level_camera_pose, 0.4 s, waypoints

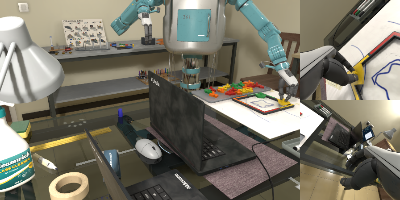R -14 179 1293, 0 100 0, 9 0 -100, 31, tips 15 24 124, 24 70 125, 6 70 125. L 642 429 1086, -1 100 2, -43 -3 90, 2, tips 15 -33 125, 16 -56 125, 6 -44 71. Base. Camera 469, 0 37 93, 100 1 0
R497545573500600500509500400031t500500500i500500500m500500500 L661607522499600502457497590002t500500500i500500500m500500500 B500500500

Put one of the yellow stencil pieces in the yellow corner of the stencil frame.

R497545573500600500509500400032 L661609522499600502457497590000t500496499i501504499
